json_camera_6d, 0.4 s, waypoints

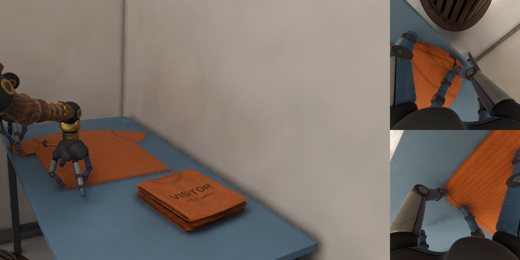R -483 204 1492, -7 95 30, 84 -10 53, 49, tips 0 -35 179, 146 0 157, 0 34 179, -146 0 157. L -861 49 1812, -7 95 29, -84 10 -53, 0, tips 0 6 180, 115 0 177, 0 -12 180, -115 0 177. Base. Camera 1489, 7 -95 -30
{"right": {"position": [-0.483, 0.204, 1.492], "rotation": [-0.535, -0.289, 0.794, 0.842, -0.101, 0.530], "gripper": 0.049, "thumb": [0.000, -0.035, 0.179], "index": [0.146, 0.000, 0.157], "middle": [0.000, 0.034, 0.179], "ring": [-0.146, 0.000, 0.157]}, "left": {"position": [-0.861, 0.049, 1.812], "rotation": [0.538, 0.287, -0.793, -0.840, 0.099, -0.534], "gripper": 0.000, "thumb": [0.000, 0.006, 0.180], "index": [0.115, 0.000, 0.177], "middle": [0.000, -0.012, 0.180], "ring": [-0.115, 0.000, 0.177]}, "base": [0.000, 0.000, 0.000]}

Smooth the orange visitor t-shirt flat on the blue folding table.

{"right": {"position": [-0.483, 0.206, 1.492], "rotation": [-0.540, -0.284, 0.792, 0.838, -0.099, 0.536], "gripper": 0.045, "thumb": [0.000, -0.031, 0.179], "index": [0.146, 0.000, 0.158], "middle": [0.000, 0.032, 0.179], "ring": [-0.146, 0.000, 0.157]}, "left": {"position": [-0.860, 0.049, 1.811], "rotation": [0.538, 0.287, -0.793, -0.840, 0.099, -0.534], "gripper": 0.000, "thumb": [0.000, -0.026, 0.156], "index": [0.115, 0.000, 0.177], "middle": [0.000, 0.032, 0.144], "ring": [-0.115, 0.000, 0.177]}, "base": [0.000, 0.000, 0.000]}
